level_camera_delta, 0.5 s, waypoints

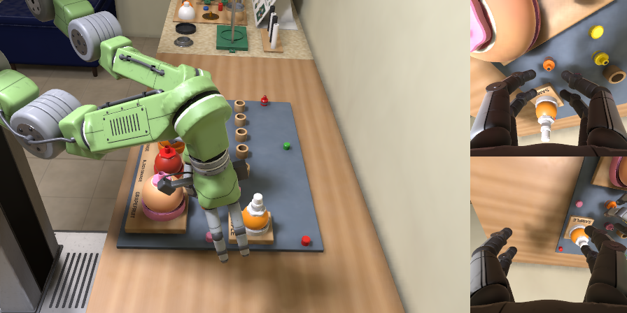R 20 560 468, 21 98 4, -20 0 98, 116, tips 18 -66 147, 18 66 147, -18 66 147, -18 -66 147. L -16 660 653, 18 98 -10, 48 0 88, 40, tips 18 27 147, 18 -28 147, -18 -28 147, -18 28 147. Base. Camera 1604, 4 65 76, 100 -6 0

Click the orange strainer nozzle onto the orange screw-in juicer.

R500500500500500500499t500501500i500500500m500500500r500501500 L507532496501501500486t500493500i500510499m500509499r500492499 B500500500
